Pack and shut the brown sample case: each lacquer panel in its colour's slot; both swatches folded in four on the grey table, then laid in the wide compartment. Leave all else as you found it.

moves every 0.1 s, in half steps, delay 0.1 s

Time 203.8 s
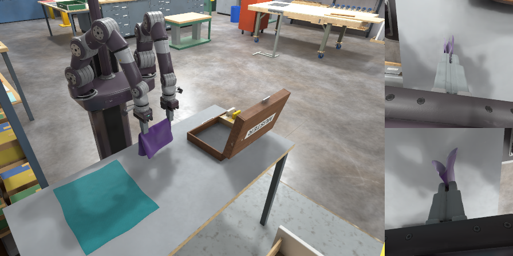C535 R442683499500600500432500573004e411564513 L472682527500600501569500427002e455564557

hold
hold
hold
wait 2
R506526492500500498500 L506526492498500498500
R517554483 L517552483
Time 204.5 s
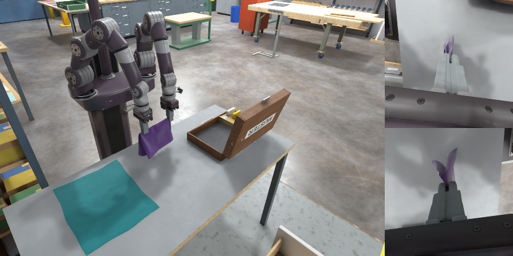C535 R442683499500600500432500573004e413565512 L473682527500600500569500427002e456565555

R531564465498500498500 L531564467496502498500
R544562452496502496500 L544562454
R550558446496502496500 L550556446496500496500
R552554444496500496500 L552552444494500494500
R552556444494500496500 L552556444
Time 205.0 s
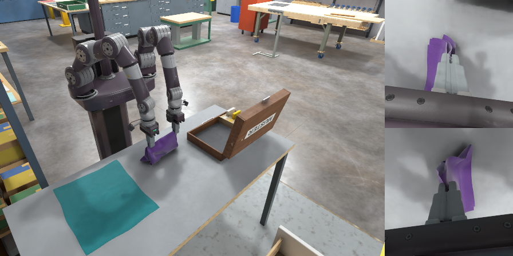C535 R453700488501600499432502573004e423582503 L483699516502600499568498427002e465582544

R550560446494500494500 L550562446494500496500
R550564446494500494500 L550564448492500494500
R548562446 L550562448
R542554451496502496500 L544554454494500496500
R537542459494502494536 L537542461496500496538
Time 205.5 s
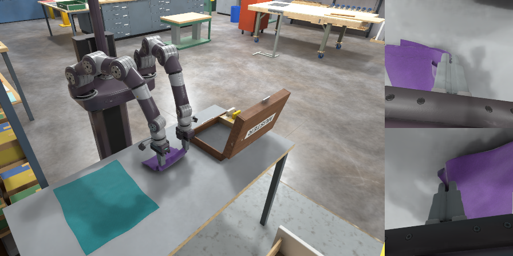C535 R467717473504600496432506573004e429604495 L497716501504600495568494427002e473603537

R531522467496500496500 L531522467496500496500
R525506471 L527506471
R523496473 L525496473
R521488477 L521488477
R515468485 L515468485500500500500
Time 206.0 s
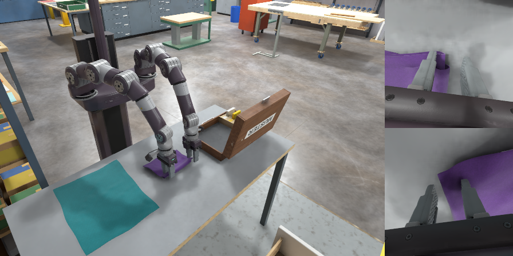C535 R475721464506600494432508573040e430613493 L505720492506600494568491427040e475611535

R504444494500500500526 L504446494502500500526
R484422513504500504500 L488420514504500504500
R469410531508500506500 L471410533506500506500
R463422537508500508500 L467422539508500506500
R467444533506500506500 L469444535508500506500
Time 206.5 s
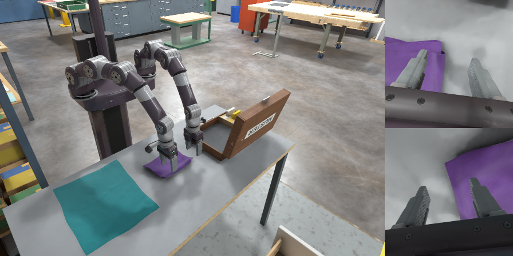C535 R472703467503600497432504573066e427595495 L503702495504600496568495427066e472594539

R479472519506500504500 L481472521506500506500
R492492508
L498500502
R500500502500500502500
hold
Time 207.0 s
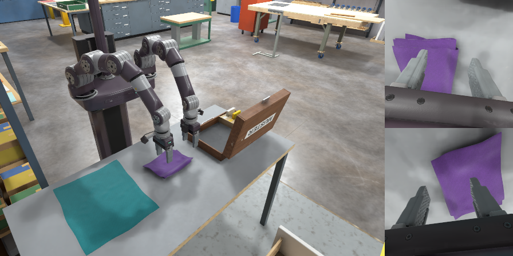C535 R469698470500600500432500573066e426592496 L500697498500600500568500427066e472591540

hold
hold
R498498500
R488496494500498500484 L490494508500496500484
R473490481500492500500 L473486523500488500500
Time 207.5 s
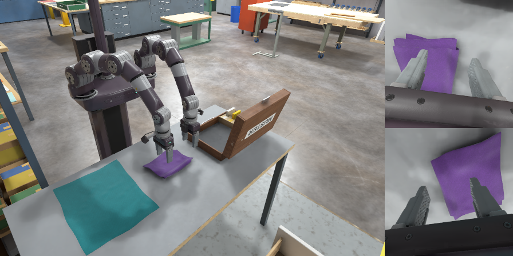C535 R469698470500600500432500573065e426591496 L499697499500600500568500427065e471590540

R451484464500486500500 L453478538500480500500
R434478452500482500500 L436470550500474500500
R424476443498480500500 L434470550502474500500
R422476441498478500500 L446476544502478500500
R434478448500480500500 L465484529502484502500
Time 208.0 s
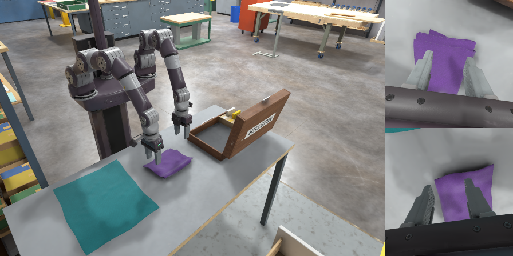C535 R453694458501600500421501562050e415584488 L486691509501600500582499442050e463577546

R447482460500486502500 L486492513
R467490475498490502500
R486496490 L500500502500500500500
R496498500
hold
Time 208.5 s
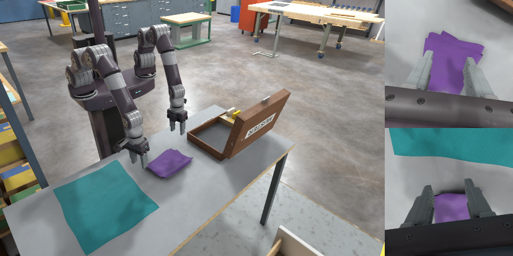C535 R444691450501600500415501553050e411582485 L483690512500600500585500447050e462575547

hold
hold
B500499499
B502492491
R498498502 L498498502 B506479477
B509465461
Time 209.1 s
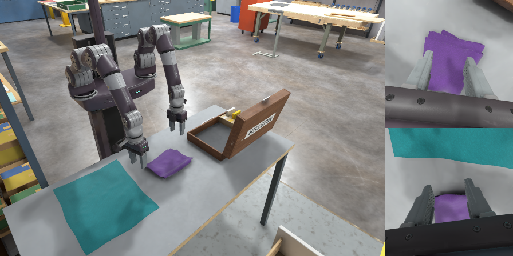C535 R439690446500600499417501556050e405582481 L480690507500600499583500444050e459575541

B511453448
B512446441
B513445440
R500494508500500500500 B512448443
R504494510 B510456451
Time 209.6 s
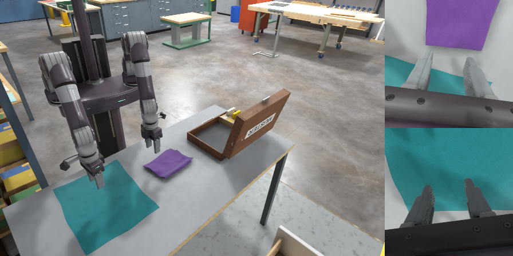C535 R396691416501600500429500571050e368581456 L448690468501600500571500429050e433575504

B507469465
B504484481
hold
hold
hold
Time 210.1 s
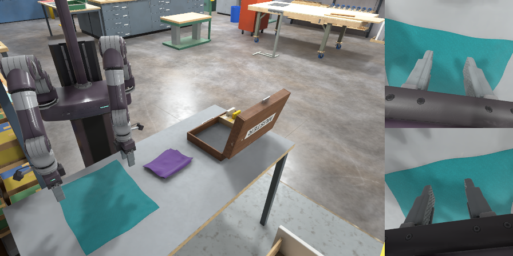C535 R376691408500600500436500577050e355581451 L432690454500600500564500423050e424575494

hold
hold
hold
hold
hold
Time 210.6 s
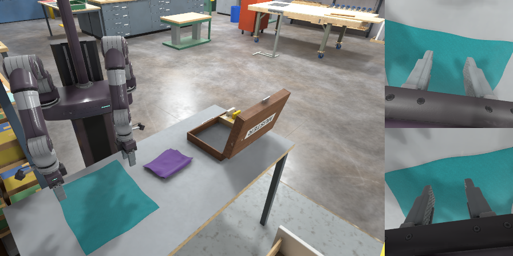C535 R376691407500600500436500577050e355582451 L432690454500600500564500423050e423575494

R504526510 L494526500
R506556514500502500500 L486556496500502500500
R507582516 L482582491
R509594518500502500500 L480594489500502500500
R507588518 L484588493
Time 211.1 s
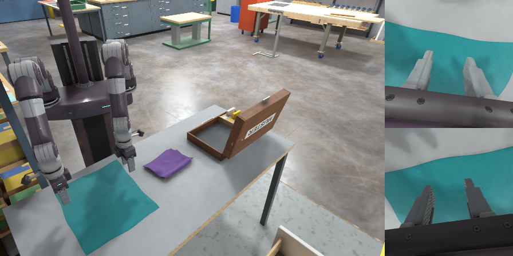C535 R377704410500600500437500577050e359593447 L429703453500600501563500423050e423588486

R506574514 L490574498498502500500
R502562510 L494562502
R500550506 L496550502
R500528502 L498528500
hold
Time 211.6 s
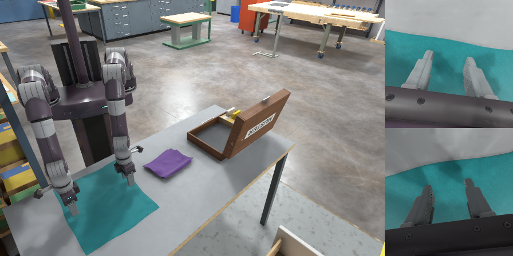C535 R378722413500600500437499578050e361605445 L427721452500600501562501422050e422601482

hold
hold
hold
hold
R500504502 L500504502
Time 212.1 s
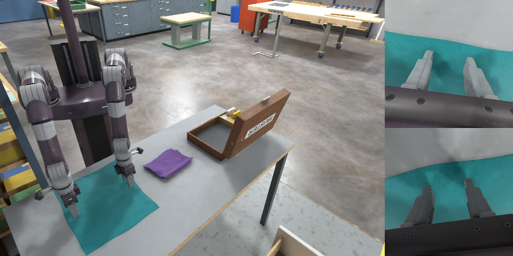C535 R378723413500600500437500578050e361605445 L427722452500600500562500422050e422601482

R500508502 L500508502
R500508502 L500510502
R500508502 L500510502
R500508502 L500508502
R500510502 L500508502
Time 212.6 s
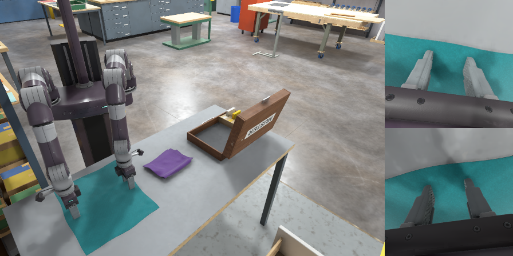C535 R379725413500600500437500578050e362608444 L428724452500600500563500422050e422604481

R500496502 L500498502
hold
R500498500
hold
hold
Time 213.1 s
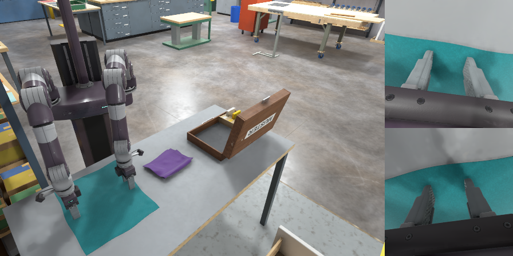C535 R379725413500600500437500578050e362607444 L428724452500600500563500422050e422604481

hold
R500502502 L498504502
R500506500 L498506502
R500506500 L498508502
R500506502500500500490 L498508502500500502490
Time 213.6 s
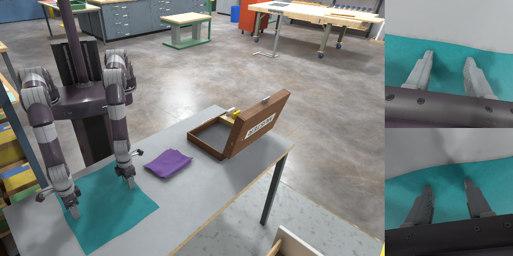C535 R378725413500600500437500578050e362608444 L427724452501600500562499422050e422604481

R500508502500500500490 L498510502500500502490
R500508500500500500490 L498510502500500500490
R500508500500500500490 L498510504500500500490
R500508500498500498490 L500510504500500502490
R498500502498500498490 L500502502500500502490
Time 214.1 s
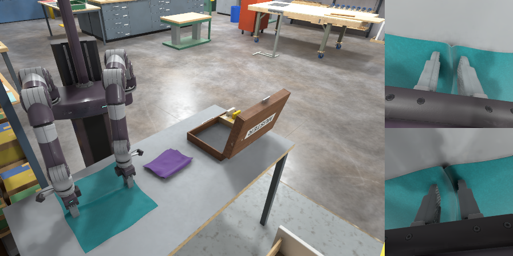C535 R379726413500600500437500578025e362608444 L427724452500600500562499422031e423604481

R498494502500500500490 L500496502500500500490
R500492502500500500490 L498494502500500500490
R500494504500500500492 L498494504500500500490
R498496504500500500494 L500496504500500500488
R500496502500500500495
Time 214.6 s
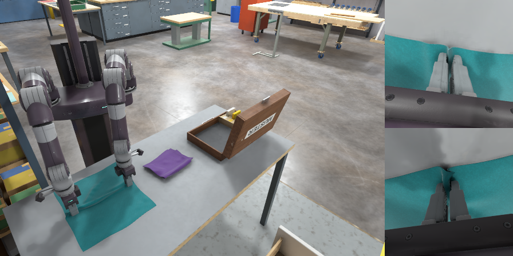C535 R378725413500600500437500578010e361607444 L427724452500600500562500422002e422603481

R500498500500500500495
R500498500500500500495
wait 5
L500498504
hold
hold
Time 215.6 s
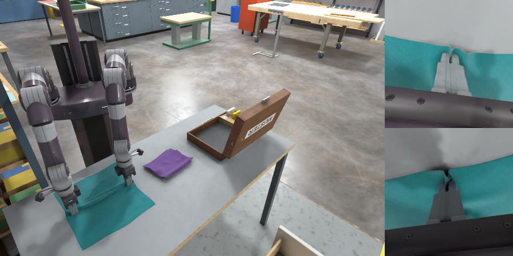C535 R378725413500600500437499578003e361607444 L427724452500600500562500422002e422603481

hold
R500474502 L500474502
R500448502498500500500 L498448502500498500500
R500424500498496500500 L490424508500494500500
R498410498498488502500 L477412515500488500500
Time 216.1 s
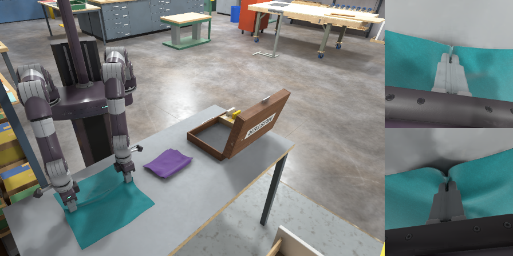C535 R379715412500600500436500577003e361598446 L427714452500600499564499423002e421594484

R496408490498476502500 L459410527502476500500
R497414484498464504500 L441414536502464500500
R499420480496458504500 L429422540502456500500
R501424482496456504500 L421426539502454502500
R502426486496454504500 L417428535502454502500
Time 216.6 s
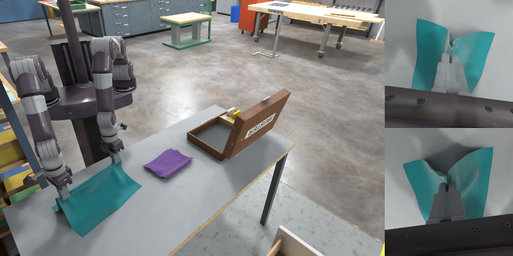C535 R378693408498600496415501553003e357583452 L411692461501600499585499448002e410573496

R504428492494454504500 L417428533502454502500
R506428496494454504500 L415430529502454502500
R508428498494454502500 L413430525502454502500
R510428502494456502500 L411430521502454502500
R508432508496458502500 L415432517502456502500
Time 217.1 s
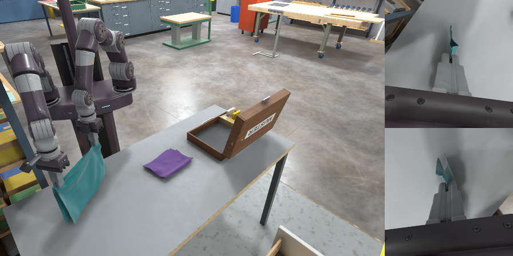C535 R380673406500599489401501512003e355570459 L387672468500600499599499488002e398560510

R508444508496464500500 L430442512502462500500
R506458508498474500500 L446458506500472500500
R504476506500486500500 L470478503500484502500
hold
hold
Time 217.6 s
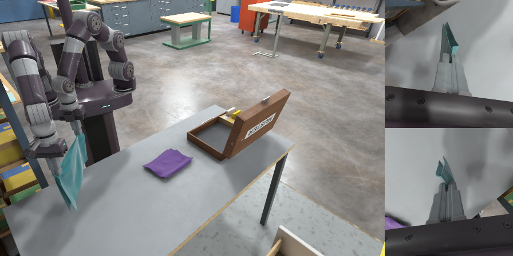C535 R381664408502599488400501491003e353565463 L376663469500600500600500509002e395557515

L500498502
hold
hold
hold
R500498504 L500498502
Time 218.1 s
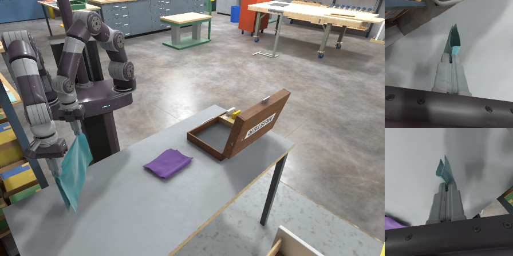C535 R381664408502599488400501491003e353565463 L376663469500600500600500509002e395557515

hold
hold
hold
hold
hold
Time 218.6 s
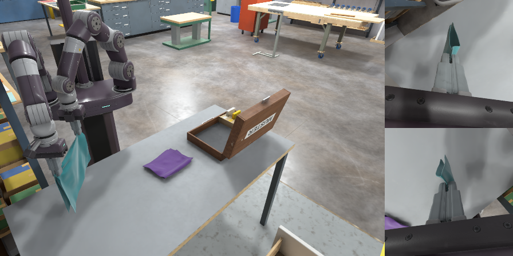C535 R381664408502599488400501491003e353565463 L376663469500600500600500509002e395556515

hold
hold
hold
hold
hold
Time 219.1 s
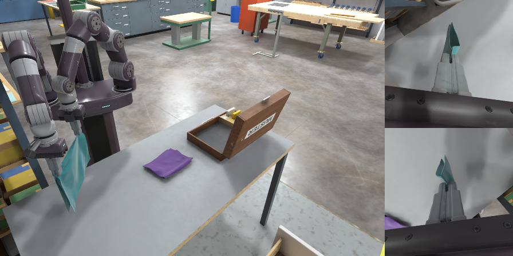C535 R381664408502599488400501491003e353565463 L376663469500600500600500509002e395557515

hold
hold
hold
hold
R510526502498500502500 L508528504
R518558503496500502500 L516560505
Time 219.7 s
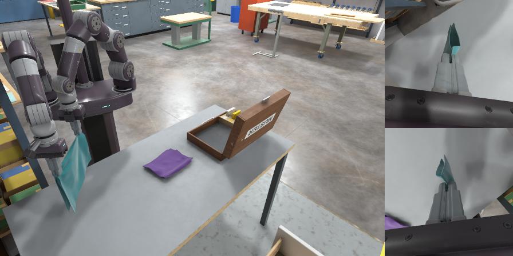C535 R382666408502599488400500491003e354566463 L376665470500600500600500509002e394557513

R526580503494500500500 L526580503
R536584503494500500500 L534584503500498500500
R556570508492498500500 L556570508
R578550511490498500500 L578552513
R586546513490500498500 L586546515
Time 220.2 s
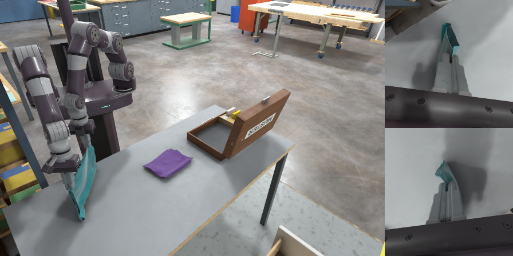C535 R392685408501599483400499491003e365579459 L386684470500600501600500510002e398567503

R586550513490500498500 L584552513
R580558509490500498500 L578560511
R576564509490500498500 L574564509
R574566509490500498500 L572566509
R574564509488500498500 L574566511
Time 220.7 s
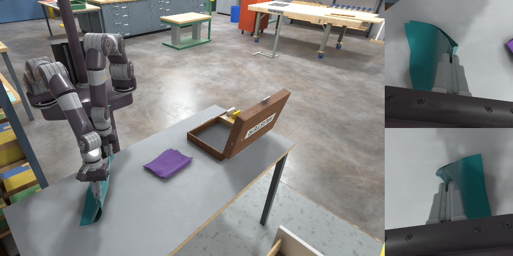C535 R413701411501597475400499491003e379598460 L408700472499600501600500510002e410578494

R574564509488500496500 L574566511
R574562511490500496500 L572564511
R568558508490500498500 L566558508
R560550506492498498537 L560550508500500500538
R550530506494498498500 L550532508
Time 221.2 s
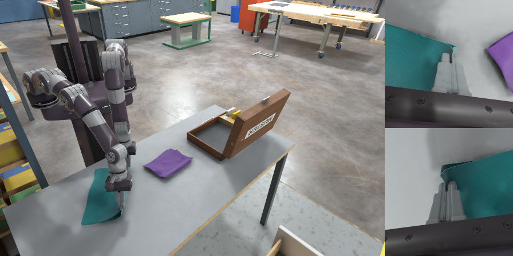C535 R432718413502595467400499491004e389622465 L427717474500600501600500510002e425593488

R542510505 L542512507498500498500
R538498505 L538500507
R534490505 L534492505
R524474505502500498500 L524474503
R510456504504502498516 L514454500500502500516
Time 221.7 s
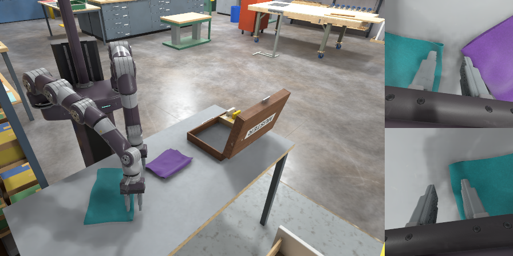C535 R444720414502594466400499491040e391634468 L438719475500600500600500510040e433592490

R478438501508514498500 L508438498500514500500
R442432502510528500500 L504434494500528500500
R410446507512546498500 L508450486502546500500
R389466514514560498500 L513468480502560500500
R383478522516568499500 L513478470500566500500
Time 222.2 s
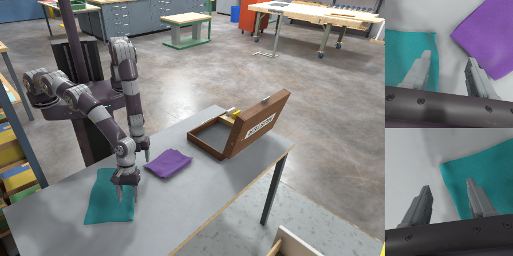C535 R431706415496596474401501517056e387608464 L441705473500600500599500483056e433582495

R387480530516568497500 L509480462500566500500
R393480536514568494500 L504480456500566500500
R398480542512568494500 L496480452498568500500
R406482549512568492500 L488480448498568500500
R414482551510568490500 L484480441498566498500
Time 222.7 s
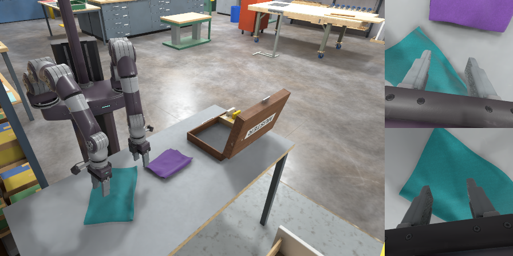C535 R403701424491599490430501572056e375589462 L442700462499600500569500427056e431581493

R422480553508568490500 L476480439500566500500
R430480556508568490500 L470480439500564500500
R444484552506560490500 L466482447498558500500
R458488543504548492500 L470486457498548500500
R475492525504528496500 L481492475498526500500
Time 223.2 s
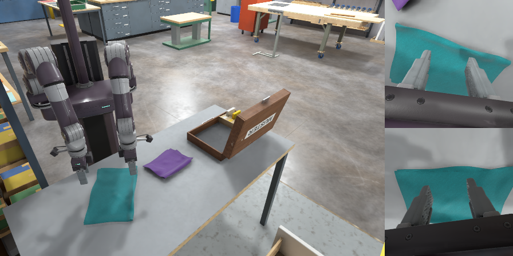C535 R386696437499600499482501598056e364577465 L435695446500600500517500401056e424583488

hold
R498498504502502500500 L500498500
R500498502 L502498502500500502500
L500498502
hold
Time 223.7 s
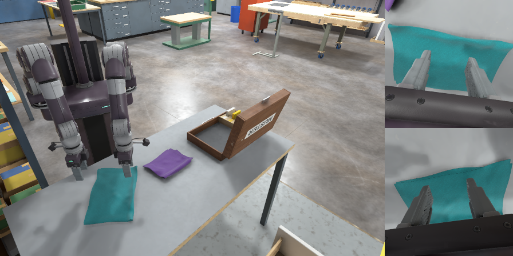C535 R384695439500600501491499600056e363576465 L433695444500600500509500400056e424584487

hold
hold
hold
R500500500
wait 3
R506520502500502496500 L494520500500502498497
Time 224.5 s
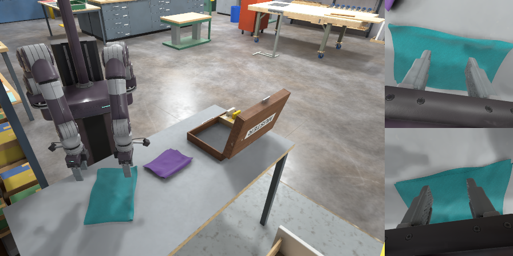C535 R384696439500600501491499600056e363576464 L433695444500600500510500400056e424584487

R516544503500502490500 L488544496
R522566503501502484500 L486566492498504500500
R524576501501504482500 L484576491498504500500
R518572501498504486500 L488572496
R510562502498502490500 L492562500498502500500
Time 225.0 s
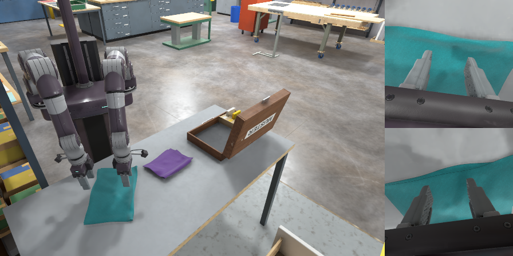C535 R389715439512599501494500600056e366590459 L430713441500600500507500400053e423597481

R506550504 L494552502
R504540502 L496542502
R502524500 L498522502
L500506502
hold
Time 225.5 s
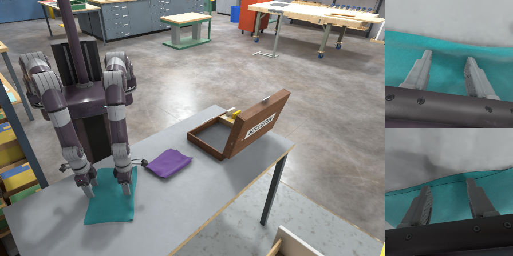C535 R390722439513599501494500600056e367599458 L429721441500600500506500400053e423605479

hold
hold
R500502502 L500502502
R500508502 L500508502
R498510502 L500510502
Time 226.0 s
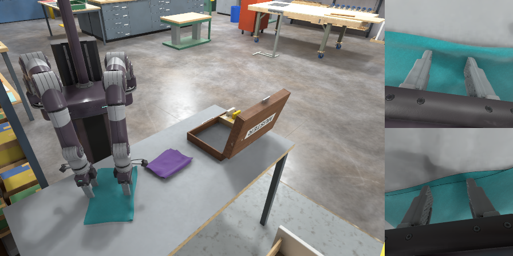C535 R390723439513599501494500600056e367600458 L429722442500600500506500400053e423606479

R498510502 L498510502
R500510502 L498508502
R500510502 L500508502
R498510502 L500510502
R500498502500500500497 L500496502
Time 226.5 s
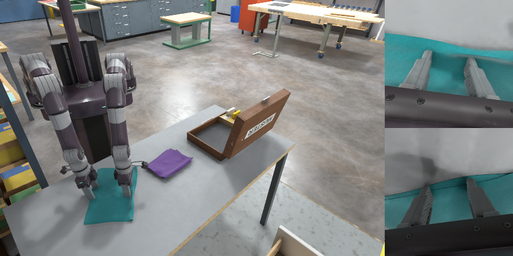C535 R390725439513599501494500600056e367602458 L429724442500600499506499400053e423608479

R500498502500500500496
hold
hold
hold
hold
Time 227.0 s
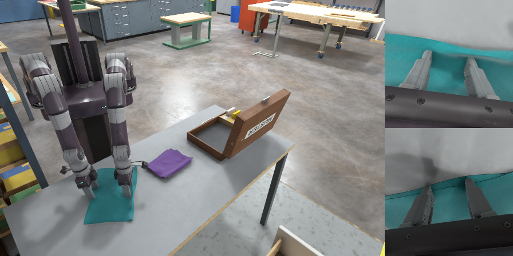C535 R390725439513599501494500600052e367602458 L429724442500600500506500400053e423608479

R498502502498500500503 L500502502
R498506502 L500506502
R498508504500500500497
R498510502500500500490 L500506502500500500490
R498510500500500500490 L500508502500500500490
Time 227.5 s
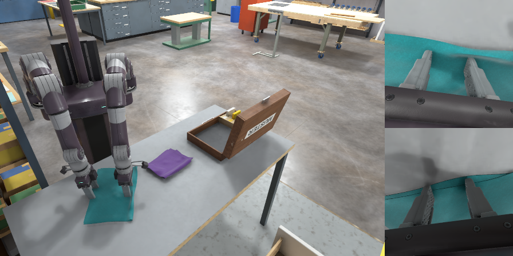C535 R390725440513599501494500600045e367602458 L429724442500600499506499400045e423608479

R500510500498500500490 L498508502500500500490
R500510498498500500490 L498508500502500500490
R500510498498500500490 L500506500502500500490
R500502498498500500490 L500500502500500500490
R500496500498500498490 L500494502500500500490
